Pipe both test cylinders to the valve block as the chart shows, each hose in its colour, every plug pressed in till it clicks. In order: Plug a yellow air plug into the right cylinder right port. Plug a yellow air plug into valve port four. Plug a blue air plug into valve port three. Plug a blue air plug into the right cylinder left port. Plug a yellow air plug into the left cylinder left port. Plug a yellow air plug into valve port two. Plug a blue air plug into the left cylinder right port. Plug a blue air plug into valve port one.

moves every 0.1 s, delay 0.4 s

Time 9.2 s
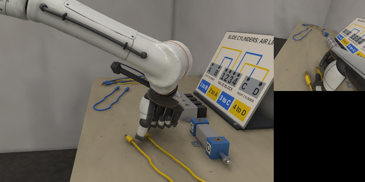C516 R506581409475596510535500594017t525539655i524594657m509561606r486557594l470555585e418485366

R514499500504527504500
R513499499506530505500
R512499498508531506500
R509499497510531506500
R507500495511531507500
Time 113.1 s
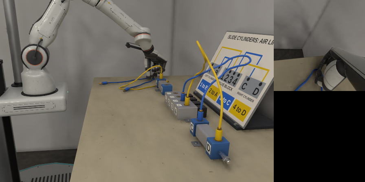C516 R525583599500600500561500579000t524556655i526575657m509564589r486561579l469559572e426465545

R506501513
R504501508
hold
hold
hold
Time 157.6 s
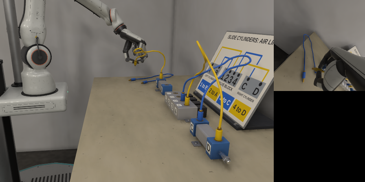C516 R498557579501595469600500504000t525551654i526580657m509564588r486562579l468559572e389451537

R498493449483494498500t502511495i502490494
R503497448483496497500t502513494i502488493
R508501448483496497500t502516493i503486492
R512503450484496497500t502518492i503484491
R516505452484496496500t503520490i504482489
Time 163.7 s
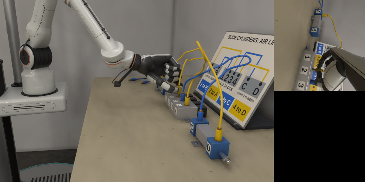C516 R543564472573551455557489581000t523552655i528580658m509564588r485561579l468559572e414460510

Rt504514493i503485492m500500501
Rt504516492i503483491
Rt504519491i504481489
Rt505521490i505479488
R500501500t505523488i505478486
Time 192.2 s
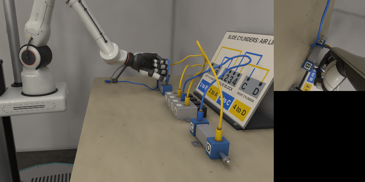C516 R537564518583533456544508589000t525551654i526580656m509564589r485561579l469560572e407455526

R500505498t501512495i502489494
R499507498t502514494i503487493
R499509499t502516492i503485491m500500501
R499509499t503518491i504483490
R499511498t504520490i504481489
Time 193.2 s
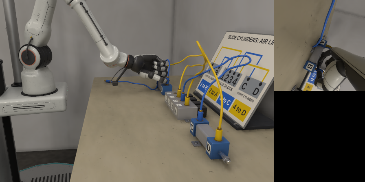C516 R537567518584533456544507590000t523552653i528581657m509564589r485561579l469560572e411456525

R499502499500500500500
R499497500t503514493i502485491
R500496500t501505498i500494497
Rt499499500i499500500l500500501
Rt499499500i499501500l500500501
Rt499498500i500503500l501500500
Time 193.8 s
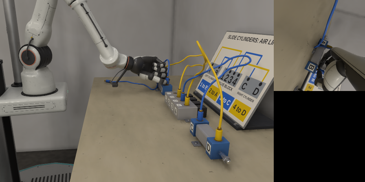C516 R537568518584533456544507590000t523552653i528581656m509564589r485561579l469560572e411456525

Rt499498500i500503500l501500500
Rt499498500i500503500
Rt499498499
hold
Rt500499500
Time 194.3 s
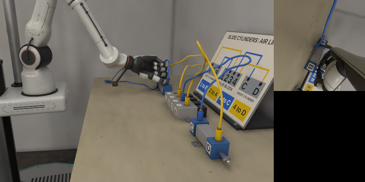C516 R537567518584533456544507590003t523549654i527583656m509564589r485561579l468560572e410456526

hold
R499499500t501501501i499501500m500498506r500499502l500500503
Rt501501501m500497510r500497509l501497507
R499497499503501501500i499501500m500498511r500498506l501498505
R499495499505502502500m500500508
R499494499506502502500t501500500r500500503l501500502
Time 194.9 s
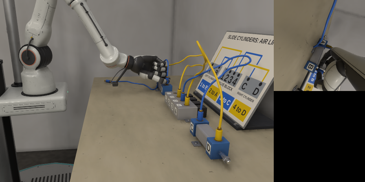C516 R537567518584533456544507590007t523547653i527585656m509564589r485561579l468560572e410456526

R499494500506501502500m499501503
Rl500500502
Rm500500502r500500503l500500502
Ri499500500m500500502r500500503l500500502
Rt500502500i500497500r500498505l501498504
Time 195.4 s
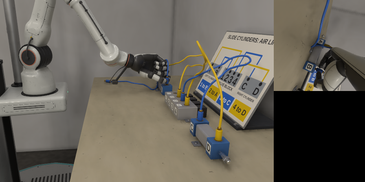C516 R537566518582538457546502589005t524547654i526586657m509561602r486559587l469557579e407455526

Rt500505500i500495500
Rr500499502
Rt500499500i500495500
Rt501502499i501496498r500500499
R500499500t501511495i502488494m500500497r500501496l501501497
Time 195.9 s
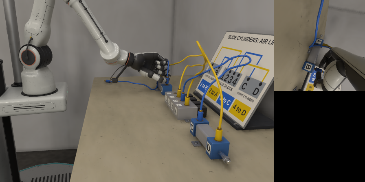C516 R537565518581540458546501589005t524548654i525586657m509561605r486558592l469556582e407455526

Rt503520490i504481489m500500495r500500496l501501496
Rt503522489i504480488r500500496
Rm500500495r500500496l501501496
Rm500500496r500500496
Rt502520490i503482489m500500496r500501496l501501497
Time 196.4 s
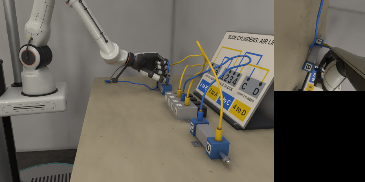C516 R537565518582539458546501589000t525550654i526581656m509561604r486557593l470555584e407455526

Rt502515493i502485492m500500496r500501496l500501497
Rt502511495i502489495m500500496r500501496l500501497
Rt502509496i502491496m500500496r500501496l500501497
Rm500500496r500501496l500501497
Rt501510495i501491495m500501497
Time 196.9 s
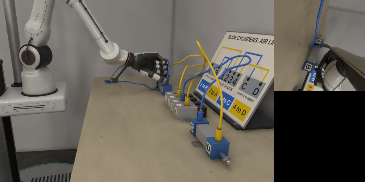C516 R537565518582539458546501589000t524551654i526581656m509562597r486557586l470557578e407455526

R499501499i502490495m500502498r499502498l500501498
R499503499t501511495m500502498
R499506499t501512494i502488494r499502499
R499508499t502514493i502486492
R499511498t503516492i502484491
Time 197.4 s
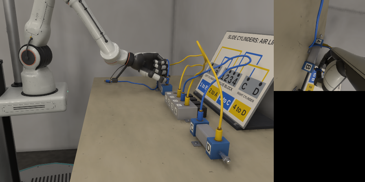C516 R537565518582539458546501589000t525551654i526581656m509562590r486559581l469559573e407455526

R499513498t505518491i504482490
Rt505520490i504480488
Rt506521490
hold
hold
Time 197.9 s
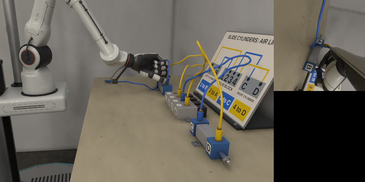C516 R537566518582539458546500589000t522552654i526581656m509564589r485561579l469560572e409456525

R499502499
R499497500500500500500t505516493i501484491
R500496500t502505498i500494497
Rt500499500i501500500
Rt499498500i501501500
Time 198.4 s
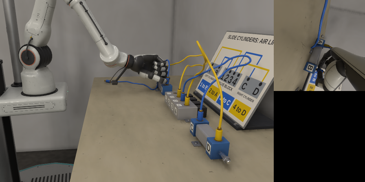C516 R537567518582539458546500589000t520552654i528581657m509564589r485561579l469560572e409456525

Ri501503500
Rt499498500i500503500
Rt499497499i500504499
Ri500502500
hold
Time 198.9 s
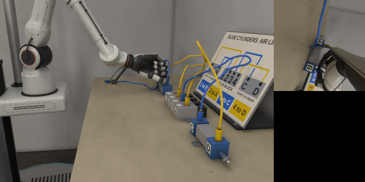C516 R537566518582539458546500589001t521551654i527582657m509564589r485561579l469560572e408456526

Rt502500500i499501500m500498506r500500504l500498505
Rt503500501m500497510r501498505
R499499500t503500501i498501499m500497511r501497510l500497508
Rt503500501i499500500m500500509l500499505
R499498500i499500500m500501507r499500505l500501504
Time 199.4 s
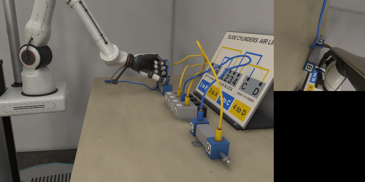C516 R537566518582539458546500589006t520547653i527586657m509564589r485561579l469560572e408455526

Rm500500503r499500503l501500502
R500498500501500501500m500501503r500500503l501500502
R500498500
Rr500499502l501500502
hold
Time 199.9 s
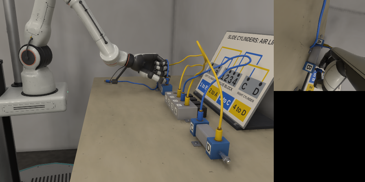C516 R537566518582539458546500589006t524547654i525587657m509561603r486558590l468557581e408455526

R499499500t500502500i500497500l501499502
Rt500505500i500495500
hold
Rt500499500i501495500
Rt500498500i500499500
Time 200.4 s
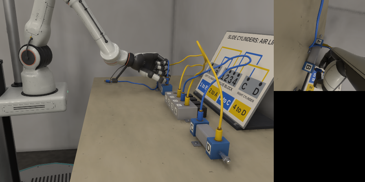C516 R537565518582540458546500589006t524547654i525587657m509562605r486557594l470557584e407455526

R500499500t501503498i501496498m500500498r500501499l500500499
Rt501506498i501495497m500500497r500501497l500500497
Rm500500496r500501496
Rt500504499i500497499m500500497l500500497
hold
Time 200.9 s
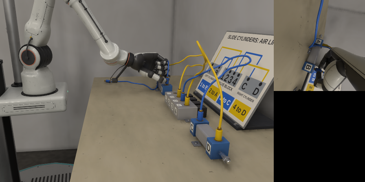C516 R537565518582540458546500589002t524548655i526582657m509562605r486557594l470556585e407455526

hold
R499501499
R499503499
R499505499
R499507499
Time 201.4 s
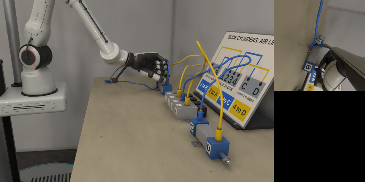C516 R537565518582540458546500589000t524550654i526581656m509562601r486558590l469556581e407455526

R500509498i501496498m500500499r500500499
R500509498t502504498
hold
R499504499t502506498i501494498m500500498r500501499l501501499
hold
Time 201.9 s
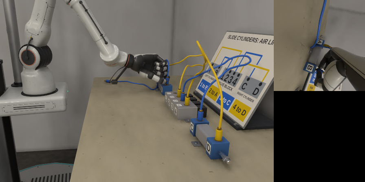C516 R537568518582540458545500589000t524551654i526581656m509562601r486558589l469556581e409456525

Rt502507498i501493497r500501498l501501498
hold
R500500499t502508497i501492496m500500499l500500499
R500498500t501506497i501494497
R500497500500500499500t500502499i500498499
R500497500500500499500t500499500i500501500m500500501
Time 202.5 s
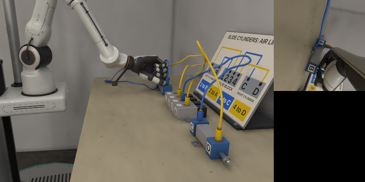C516 R537569518582540458546500589000t524551654i526581656m509562598r486558588l470557579e410456525

Rt500499500i500502500r500500501
Rt500498500i500503500
Rt500497500i500503500
Rt499496500
hold
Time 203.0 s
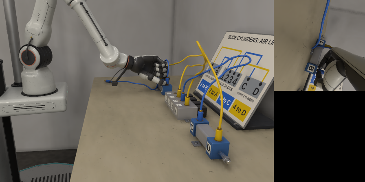C516 R537568518582539458546499589001t524550654i526582656m509562598r486558587l470557579e410456525

Rt500499500i500502500m500500503r500500502l500500502
Ri499502500r500500503
Rm499500503l500500502
Rm499500503r499500503l500500502
R499499499l500500502
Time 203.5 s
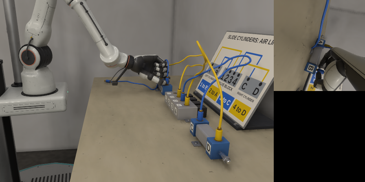C516 R537568518582539458546499589006t524546654i526585656m509562599r486558588l470557579e410456525

R499497499m500500503r500499502l500500502
R499494500r500499502l501499502
R500493500500500501500m500500502
R500493500
R500495500l501499501
hold
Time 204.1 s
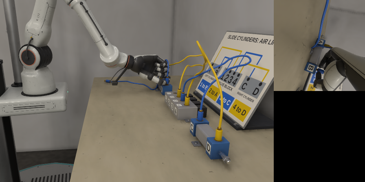C516 R537568518582539458546499589007t524546654i525587656m509562604r486558592l469557583e409456525

hold
Rt500503500i500497500
Rt500505500i500495500
hold
Rt500499500i501495500
Ri500495500
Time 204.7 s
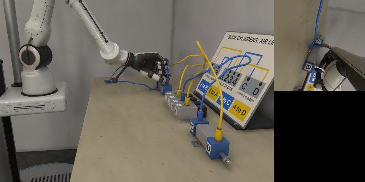C516 R537565518582540458546500589007t524546654i525587656m509561605r486557594l470555585e407455526

Rt501502499i501496498
Rt502511496i502490495m500500496r500500496l500501497
Rt501512495i502490494l501500496
Rt501510496i501492496m500500495r500500496l501501496
Ri501492496m500500495r500500496l501501496
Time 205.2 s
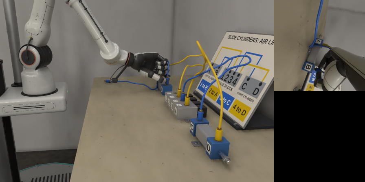C516 R537565518582540458546500589002t524548654i526581657m509561605r486557594l470555585e407455526

Rt501510496i502491496r500500496
Rt501511496m500500496r500501496l500501497
Rt501511495i502490495m500500496r500501496l500501497
Rt501512495i501489495m500500496r500501496l500501497
Rt502513494i502488494m500500496r500501496l500501497
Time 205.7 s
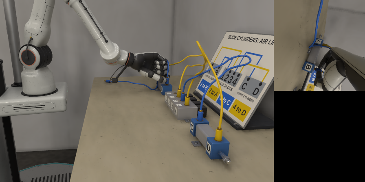C516 R537565518582540458546500589000t524551654i526580656m509562598r486557588l470557579e407455526

Rt502513494m500501497l500501497
R499501499t502514493i503487493m500501497r499502498
R499503499m500502498r499502498
R499506499t502515493i502485492m500501498
R499508499r500502499
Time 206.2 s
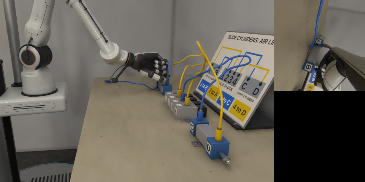C516 R537565518582540458546500589000t524551655i526580657m509562592r486558582l469558574e407455526

R499511498t503516492m500500501
R499512498i503484491r500501500l501500501
R499511498t505517492i503483491r500500501
Rt505517492
Ri504482490
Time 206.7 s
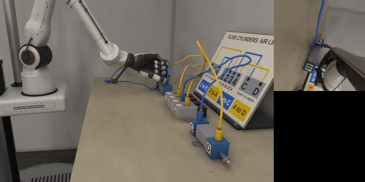C516 R537566518582539458545500589000t523551654i526580656m509564589r486560580l469559573e408455525

R499506499t506518491
R499505499
R499501498t505519490i502480488r500500499
R500496498500500500500t504516492i500483490
R500494498t502506498i500493497
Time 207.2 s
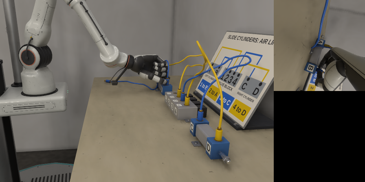C516 R537568518582539458545499589000t522552654i528581657m509564591r486561581l469559574e410456525

Rt500499500i502500500r500500501
Rt499499500i502501500
Rt499498500i501502500
Rt499497500i501503500
Rt500494500i501506500m500500502l500499501
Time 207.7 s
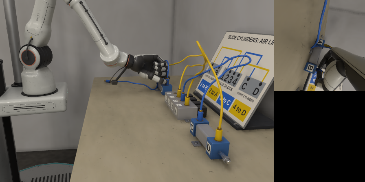C516 R537567518582540459545499589000t523551655i526581657m509564591r486561581l469559573e409456525

R500499500t501494500i499507500m500499507r500497504l499500504
Rt502497500i497505500m500500508r500499504l500499505
Ri497501500m500500508r500499503l500499505
Rm500499507r500500503
Ri499499500m500499506l500500502
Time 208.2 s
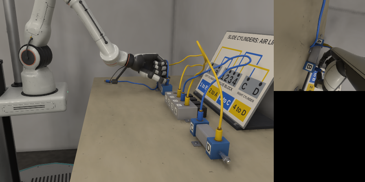C516 R537566517582539458546499589007t522546655i529586657m509564592r486560582l469558574e408455525

Rr500500503l501500502
Rr500500503l501500502
Rl501500502
R498499500m500500501r499500503l500499502
R491497502501500500500
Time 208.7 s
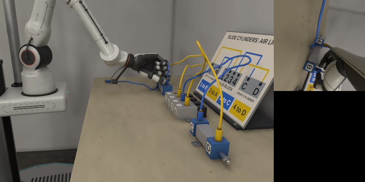C516 R537566517582540458546499589010t524545655i525589657m509562604r486559588l469557581e408455525

R483494505503499502500r500499502
R480492507506498504500r500499502l501499501
R483492507509497507500
R485494507511497509500
R485494508512497511500
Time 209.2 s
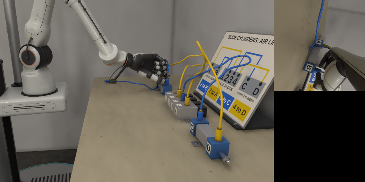C516 R535565518582540459545498589010t524545655i525589657m509562605r485558592l469556583e407455526

R484494510512497512500
R483495511512497512500
R481496513512498513500
R479497514512498514500
R477497515512498514500
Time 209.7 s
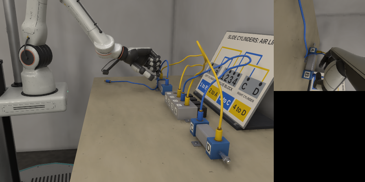C516 R524563524575561474541488590010t524545655i525589657m509562605r486557594l470555584e394452527

R476497516512499515500
R475498518511499516500
R474498519511499517500
R472499520511499519500
R471499521511499520500
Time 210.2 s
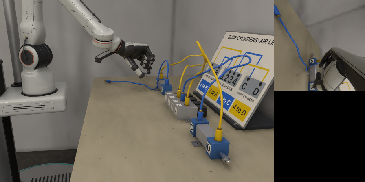C516 R513562532560579491542479588010t524545655i525589657m509562605r486557594l470555584e388451529

R471501522510499521500
R471502522510499522500
R471503522510499523500
R471505523509499524500
R472508523508499525500
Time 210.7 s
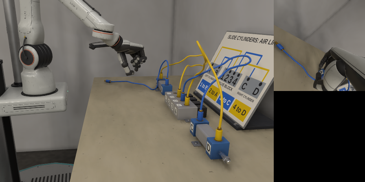C516 R495563545527596510549477584010t524545655i525589657m509562605r486557594l470555584e383451530

R473510522508499525500
R475513519507500524500
R479515516505500522500
R483517513504499517500
R486518511503499513500
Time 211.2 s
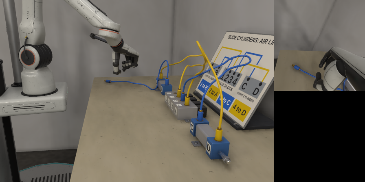C516 R479566557489596524556486582010t524545655i525589657m509562605r486557594l470555584e387451529

R489516508502500508500
R493513505501500504500
R496508502
R497505501
hold
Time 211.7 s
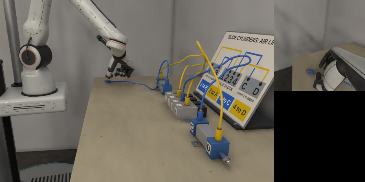C516 R467574566458585531558499582010t524545655i525589657m509562605r486557594l470555584e402453527

hold
hold
R493504504500501501500
R487508508500502501500
R487510508
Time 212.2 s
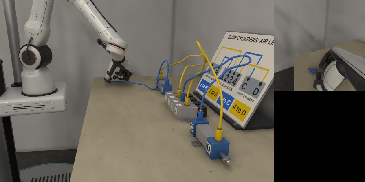C516 R465578567456584531558500582010t524545655i525589657m509562605r486557594l470555584e405454527

R489509506
R493507504
R496505503
R499503501
hold
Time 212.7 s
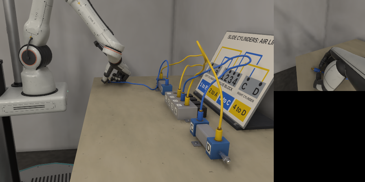C516 R461581570456584532559500581010t524545655i525589657m509562605r486557594l470555584e404454528

Rt500502500i500497500
Rt500505500i500495500
hold
Ri501495500
Rt499502500i500495500
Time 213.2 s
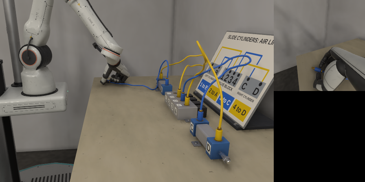C516 R460583571456584532559500581009t524545654i525588657m509562605r486557594l470555584e405454528

Rt499498500i500499500
Rt500507497i501492496m500500498r500500498l501500499
Rt501516493i503485492m500499495r500500496l501501496
Rt502522490i504479488r500500496
R499500500m500500495r500500496l501501496
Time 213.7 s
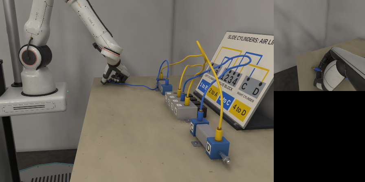C516 R460583571456584532559500581002t525549654i526582657m509562605r486557594l470555584e405454528

Rm500500495r500500496l501501497
Rt502521490r500501496l501501497
Rt503521490i502480489m500500496r500501496l500501497
Rm500500496r500501496l500501497
hold
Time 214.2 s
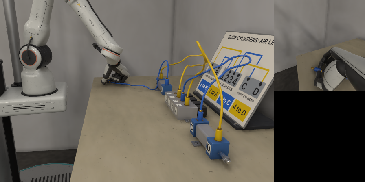C516 R460583571456584532559500581000t525551654i528580656m509562599r486557589l470557580e405454528

Ri504480488m500500496r500501496l500501497
hold
R499499499m500501497r499501497l500501497
R501492497499498499500
R503484492498495498500t503520490i503481489m500502498r499502499
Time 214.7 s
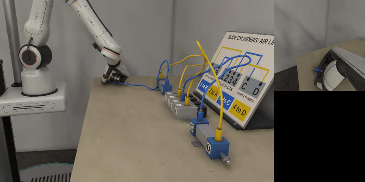C516 R460583571456584532559500581000t524551654i526580656m509562592r486559583l469558575e405454528

R507477483497493496500t502516492i502484491r500502499
R510476473497491494500t502514494i503486493r500502499
R513480461496491493500t502516492i503484491
R514486451495491492500t502519491i502482490
R516488447495492490500t503521489i503480488
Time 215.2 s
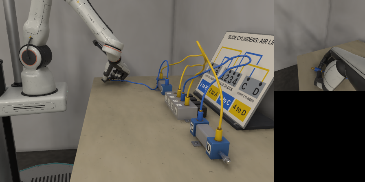C516 R460579568457586528555501583000t524551654i526580656m509563589r485560580l469559572e402454528

R517489447494493489500t503522489i504479488
R518489449492493486500
R520488451492493483500
R522486455491494481500
R524486458491495480500
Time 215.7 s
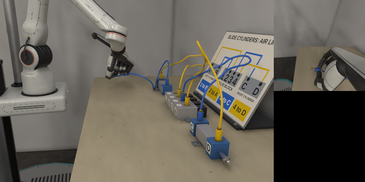C516 R469570544469594516542499591000t524551654i527580656m509564589r486561579l469559572e398453526

R525486462491496478500
R526487465491497477500
R527488468491497477500
R528489470492498477500
R530491473492499477500
